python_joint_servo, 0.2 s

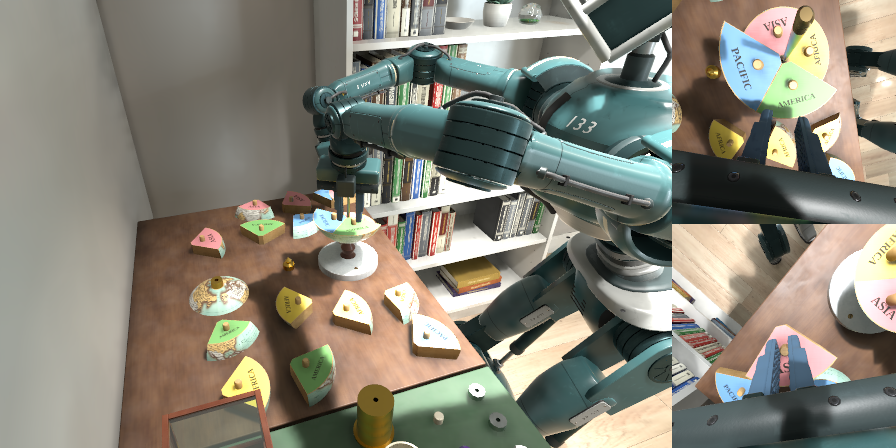R joints 99 41 -106 79 -66 93 -128, 478 -239 124, -32 10 -94, 29 96 0, 11. L joints 111 13 -111 84 -62 69 -35, 475 -15 171, -2 -18 -98, -99 14 0, 26. Torso joints 317. Base. Camera 481 727 616, 2 -85 -53, -100 -3 -1
right.servo_j([1.726, 0.720, -1.858, 1.380, -1.147, 1.620, -2.233])
right.gripper.move(0.011)
left.servo_j([1.933, 0.227, -1.933, 1.467, -1.077, 1.201, -0.616])
left.gripper.move(0.026)
torso.move(0.317)
base.move(0.000, 0.000, 0.000)

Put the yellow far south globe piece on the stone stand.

right.servo_j([1.765, 0.717, -1.833, 1.386, -1.073, 1.560, -1.862])
right.gripper.move(0.000)
left.servo_j([1.841, 0.264, -1.886, 1.334, -1.094, 1.324, -1.123])
